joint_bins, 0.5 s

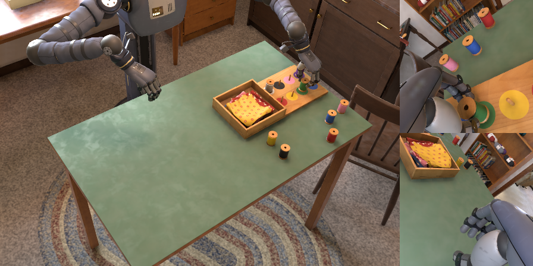R joints 46 74 -30 123 84 -69 8, 472 -274 173, 7 5 -100, 81 57 9, 29, tips 15 25 124, 21 69 125, 4 69 125, -13 70 121, -27 72 110. L joints 68 52 -63 83 52 -68 42, 665 357 70, 0 0 -100, -98 -20 0, 26, tips 15 -25 124, 25 -66 125, 6 -66 125, -10 -43 56, -22 -42 51. Torso joints 642. Base. Camera 1520 -838 1310, -52 40 -75, 57 82 4

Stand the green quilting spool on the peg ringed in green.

128 128 128 128 128 128 128 78 128 128 128 128 128 128 128 128 128 128 128 128 128 128 128 125 128 128 127 126 131 128 30 128 128 128 128 128 128 128 128 128 128 128 128 128 128 128 128 128 128 128
